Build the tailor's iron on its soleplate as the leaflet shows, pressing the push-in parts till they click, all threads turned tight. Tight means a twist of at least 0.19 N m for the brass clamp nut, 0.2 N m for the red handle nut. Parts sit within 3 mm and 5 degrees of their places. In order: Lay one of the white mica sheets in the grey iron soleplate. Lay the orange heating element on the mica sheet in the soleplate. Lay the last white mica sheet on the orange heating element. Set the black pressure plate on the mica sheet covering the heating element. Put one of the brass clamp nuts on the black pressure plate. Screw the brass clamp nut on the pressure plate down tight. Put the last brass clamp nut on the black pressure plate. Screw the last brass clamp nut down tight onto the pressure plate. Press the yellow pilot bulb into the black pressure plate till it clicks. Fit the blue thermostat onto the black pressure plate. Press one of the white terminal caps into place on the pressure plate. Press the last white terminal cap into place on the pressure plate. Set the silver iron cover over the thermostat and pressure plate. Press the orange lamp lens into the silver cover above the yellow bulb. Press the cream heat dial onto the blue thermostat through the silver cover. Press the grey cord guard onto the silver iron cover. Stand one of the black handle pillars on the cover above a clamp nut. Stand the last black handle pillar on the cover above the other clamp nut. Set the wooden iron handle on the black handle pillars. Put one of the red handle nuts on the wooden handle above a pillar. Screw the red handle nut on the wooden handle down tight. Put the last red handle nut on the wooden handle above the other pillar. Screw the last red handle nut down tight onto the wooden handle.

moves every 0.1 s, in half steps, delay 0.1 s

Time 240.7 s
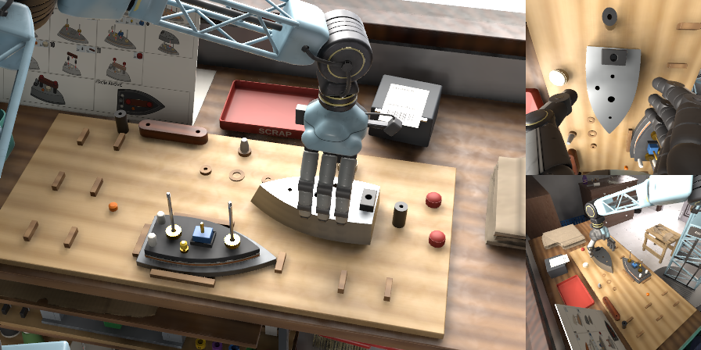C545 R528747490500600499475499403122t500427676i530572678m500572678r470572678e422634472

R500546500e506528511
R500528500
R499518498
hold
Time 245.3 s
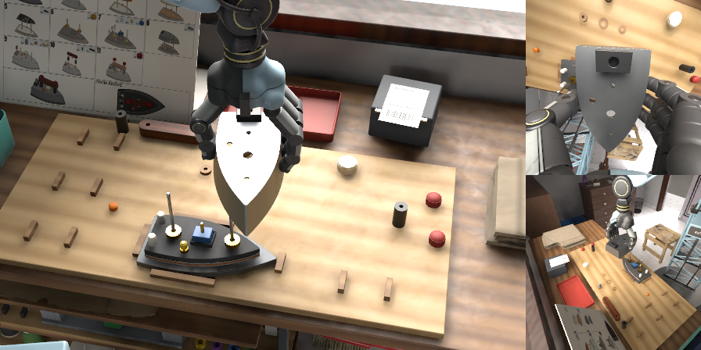C545 R492716479502600501600498507099t500435676i530557678m500557678r470554678e404586436

R432500479498396501500
R432504479500396500500
R434506479500398500500
R437508483500404500500e510470450
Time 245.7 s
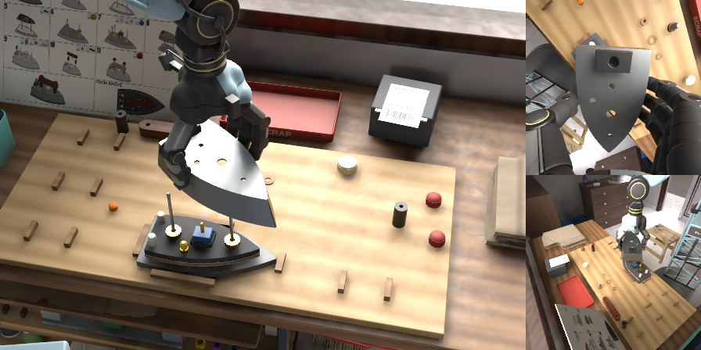C545 R478717475502600502569498572099t500435676i530557678m500557678r470554678e406575422

R449510486498422501500e507482467
R460514490498440501500
R477524492498464501500
R489532496500484500500
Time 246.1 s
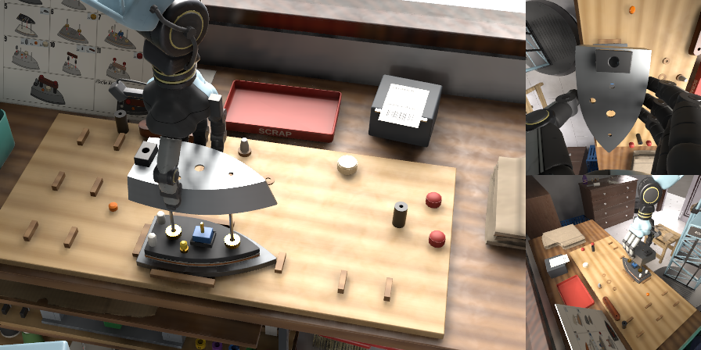C545 R468720473501600501524498597099t500435676i530557678m500557678r470554678e408571414

R497542500500496500500
R500548500
R500548500
R500542500
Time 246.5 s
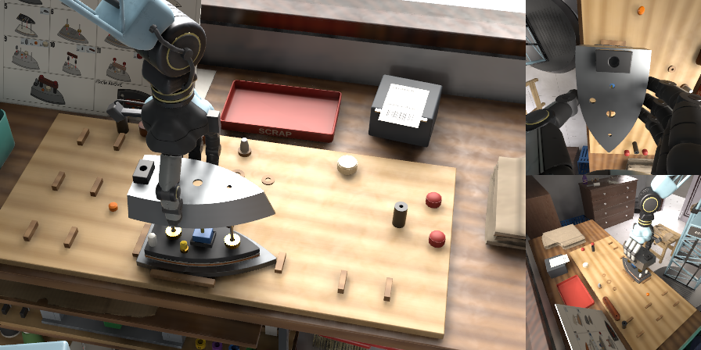C545 R468728472501600501520499598099t500435676i530557678m500557678r470554678e410573418

R500526500
R502510499
hold
hold
